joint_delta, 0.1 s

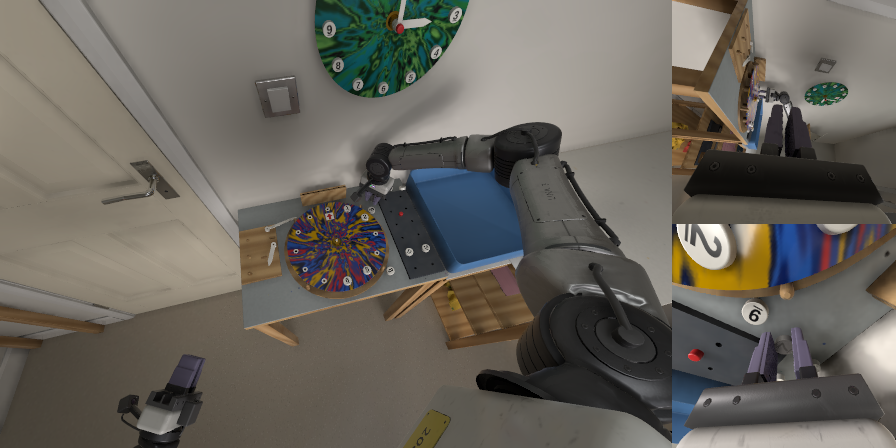R joints 70 65 -101 83 85 -60 -83, 490 -489 14, 0 1 -100, 98 22 1, 21. L joints 70 59 -124 117 81 43 -115, 418 163 118, 57 -82 2, -1 1 100, 8. Torso joints 468. Base. Head -43 59. Camera 209 -46 693, 37 -35 -86, -69 -73 0

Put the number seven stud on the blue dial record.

R522518511529499468513479 L500500500500500500500501 B500500500 E500500
